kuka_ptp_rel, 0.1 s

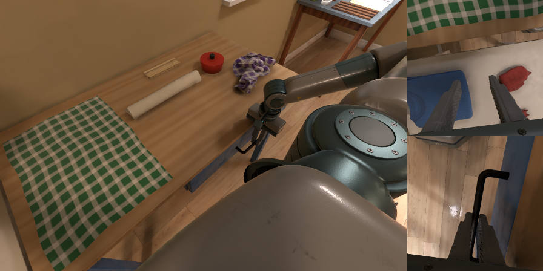R joints 86 98 -126 131 -118 61 -51, 277 -508 752, 1 0 -100, 100 2 1, 12. L joints 111 52 -109 101 -78 85 -44, 598 338 1019, 0 0 -100, -100 0 0, 50. Torso joints 690. Base. Head -43 54. Camera 107 -51 1405, 42 -40 -81, -68 -73 0

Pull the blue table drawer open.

R: PTP_REL {A1 -0.16, A2 0.40, A3 -0.03, A4 0.27, A5 -0.25, A6 -0.04, A7 -0.07}
R: GRIP(6.1)
